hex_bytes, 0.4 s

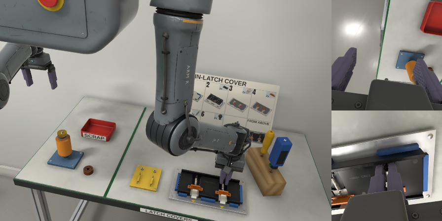R 277 767 706, 0 100 0, 98 0 -18, 8. L -443 566 965, 6 100 -1, 98 -6 -19, 94. Base. Camera 1614, 4 56 83, 100 -8 0

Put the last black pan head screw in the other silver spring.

7FD7FE81C800800800FFF800800800800800800000800800800
